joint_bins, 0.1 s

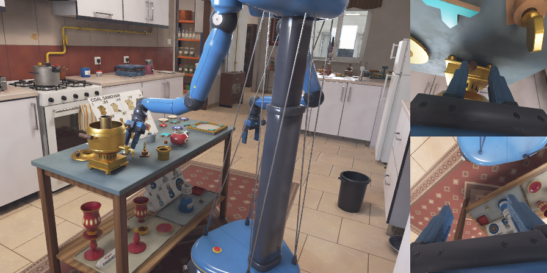R joints -13 -35 118 -1 -81 13, 207 -187 800, 5 0 -100, 0 100 0, 94. L joints 18 14 70 -35 -91 101, 420 466 824, -26 51 -82, -89 -46 -1, 36. Torso joints 747. Base. Camera -896 1105 1330, 72 -62 -30, -64 -77 5

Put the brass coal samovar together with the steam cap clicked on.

128 128 128 128 128 128 255 126 127 140 137 115 134 97 128 128 128 128
